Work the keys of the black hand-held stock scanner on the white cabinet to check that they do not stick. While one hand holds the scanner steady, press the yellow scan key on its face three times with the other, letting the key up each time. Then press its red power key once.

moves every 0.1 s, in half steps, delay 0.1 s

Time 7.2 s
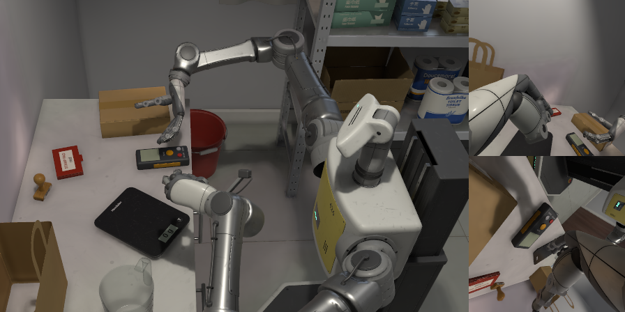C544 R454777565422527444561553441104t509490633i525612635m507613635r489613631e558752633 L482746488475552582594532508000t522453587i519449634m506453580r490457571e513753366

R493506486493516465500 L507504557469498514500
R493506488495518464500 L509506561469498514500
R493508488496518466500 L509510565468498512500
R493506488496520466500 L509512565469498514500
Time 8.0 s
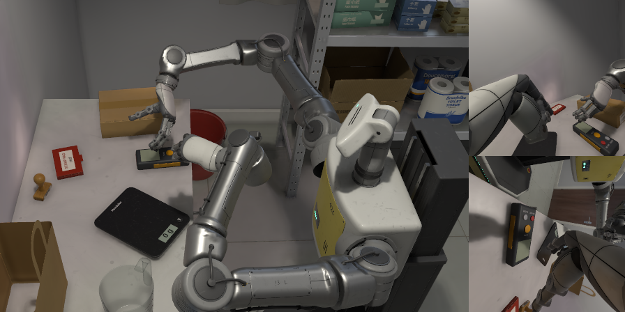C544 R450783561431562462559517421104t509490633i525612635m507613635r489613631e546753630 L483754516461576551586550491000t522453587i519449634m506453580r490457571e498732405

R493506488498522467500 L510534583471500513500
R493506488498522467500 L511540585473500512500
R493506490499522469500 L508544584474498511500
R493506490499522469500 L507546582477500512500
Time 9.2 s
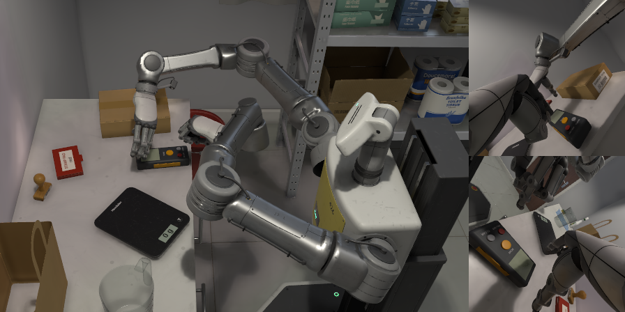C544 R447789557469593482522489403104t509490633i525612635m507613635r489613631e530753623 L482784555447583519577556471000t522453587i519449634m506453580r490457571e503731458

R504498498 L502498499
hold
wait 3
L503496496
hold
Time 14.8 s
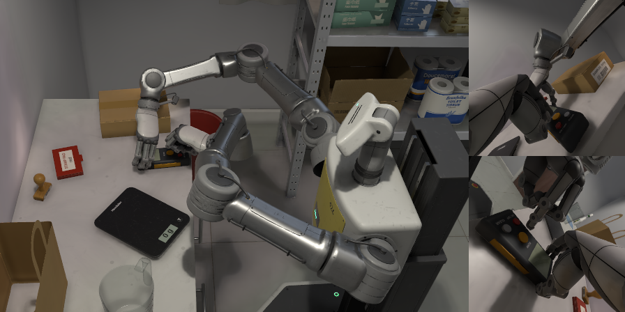C544 R448804556469594483521490403060t512513634i525590636m507590635r489583631e532759623 L475795557447582520577557471000t522453587i519449634m506453580r490457571e503734460

Rt501529494 L518502495
Rt501529494
Rt501528495 Li500501500
Rt501528495
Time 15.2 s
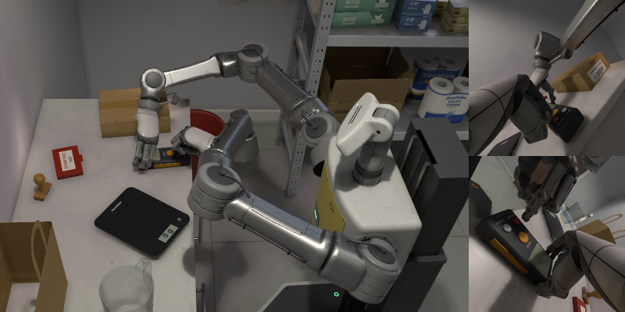C544 R448804556469594483521490403060t512513634i525590636m507590635r489583631e532759623 L477795557447582520577557471000t522453587i519448634m506453580r490457571e504734461

Rt501528495 L502506499i500501500
Rt501529495m499488498 L504522498i500499500
Rt501529495 L504528498
Rt501529495 L503520501
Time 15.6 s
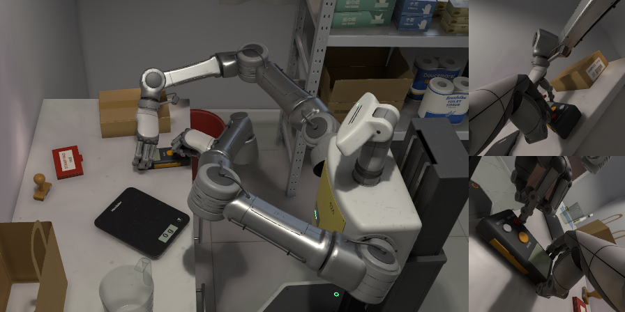C544 R448804556469594483521490403060t512513634i525590636m507590635r489583631e532759623 L477799557447582520577557471000t522453587i519450634m506453580r490457571e503736462

Rt501528495 L502502499
Rt501529495 L504486498
Rt501529495 L505472497i500499501
Rt501529495 L512460496e501484493
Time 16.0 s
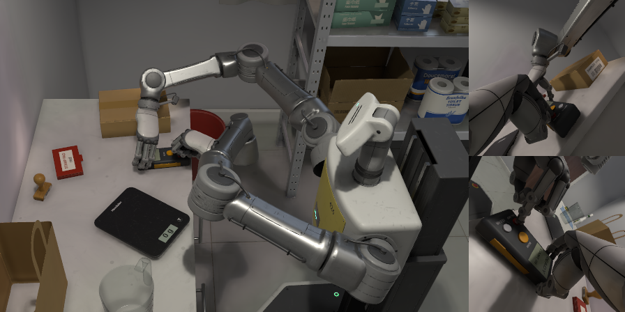C544 R448804556469594483522490403060t512513634i525590636m506590635r489583631e532759623 L477797557447582520577557471000t522453587i519450634m506453580r490457571e504734461

Rt501529495 L511462494
Rt501529495
Rt501529495 L504494498
Rt501529495
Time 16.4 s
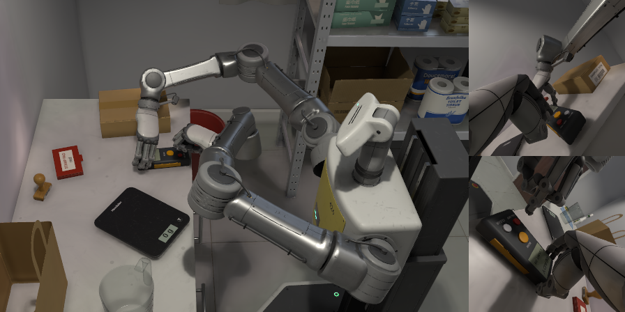C544 R448804556469594483521490403060t512513634i525590636m506590635r489583631e532759623 L478792556447582520577557471000t522453587i519449634m506453580r490457571e504732460

Rt500529495
Rt500515498i500491499m500494499 L507492492
Rt500501500i500499500m500499500 L518480479
Rt500499500i500501500m500501500r500501500 L530470466
L537462458500498500500
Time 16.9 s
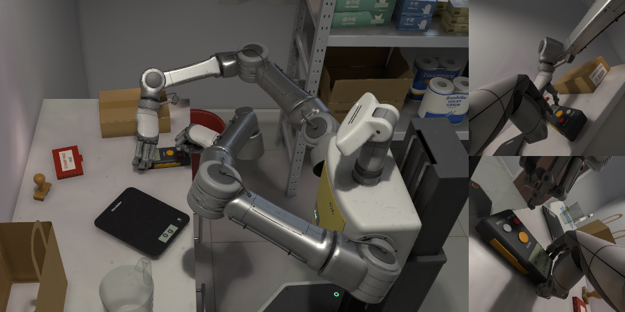C544 R448804556469594483521490403064t512511634i525591636m507591635r489583631e532759623 L481789553447582520577557471000t522453587i519449634m506453580r490457571e504729457

R502490499t500501500i500501500m500501500r500502500 L540460456
R502474499t500499500i500501500m500501500r500502500 L539458455
R500446500t499496500i500505500m500505500r500506500 L539460455
R502416504t498491500i500509500m500508500r500512500 L541458454
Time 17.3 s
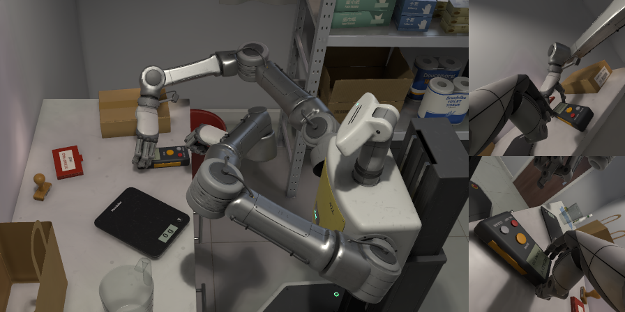C544 R448799557469594483522490403067t512510634i525593636m507593635r489586631e532757623 L489781544447582520577557471000t522453587i519449634m506453580r490457571e504721451

R502404508t498490500i500511500m500510500r500515500 L537464458e499478473
R499412512t498490500i500511500m500511500r500515500 L530470466e503476480
R497438511t499491500i500510500m500511500r500512500 L518482479e509474491
R499470507t499491499i500508499m500510500r500510500
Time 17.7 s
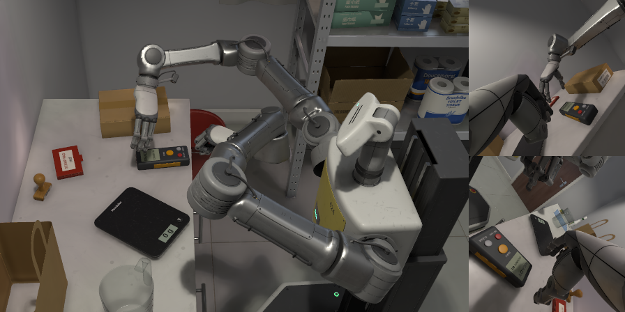C544 R447782559469594483522490403094t510497634i525608636m507607636r489605632e531750623 L495775537447582520577557471000t522453587i519449634m506453580r490457571e505715447

Rt499493499r500508500 L504498498
hold
Rr500503500
hold
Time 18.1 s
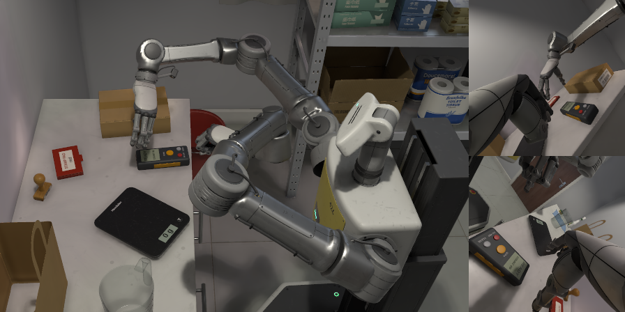C544 R447781560469594483522490403104t509490633i525612635m507613636r489613632e531750622 L495775537447582520577557471000t522453587i519449634m506453580r490457571e506714447

hold
hold
hold
hold
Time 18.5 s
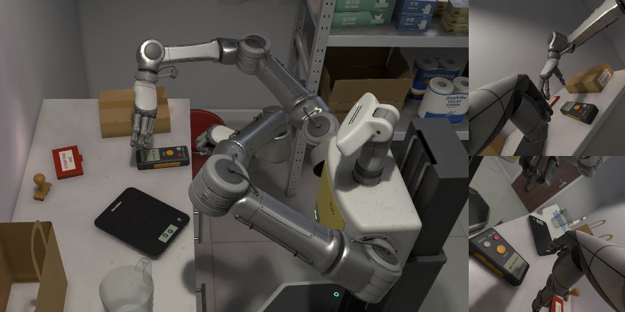C544 R447781560469594483521490403104t509490633i525612635m507613636r489613632e531750622 L495775537447583520577557471000t522453587i519449634m506453580r490457571e506714447

hold
hold
hold
hold
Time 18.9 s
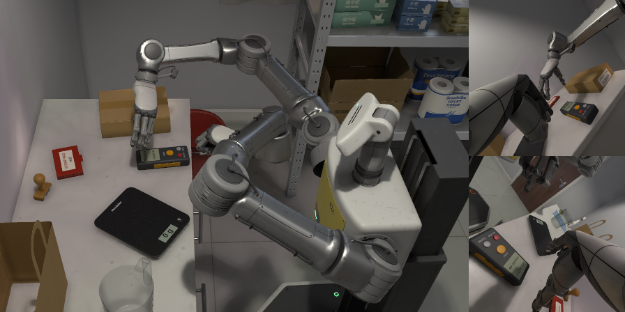C544 R447781560469594483521490403104t509490633i525612635m507613636r489613632e531750622 L495775537447583520577557471000t522453587i519449634m506453580r490457571e506714447

done
